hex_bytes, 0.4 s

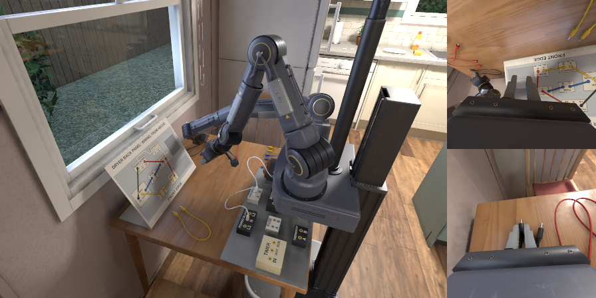R -103 820 1308, 28 67 69, 92 0 -38, 10. L -67 660 889, -44 80 40, -67 0 -74, 19. Base. Camera 837, 1 56 83, 100 -2 0

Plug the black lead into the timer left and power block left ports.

8587FC7AE800800800FFF800800800800800800D30800800800
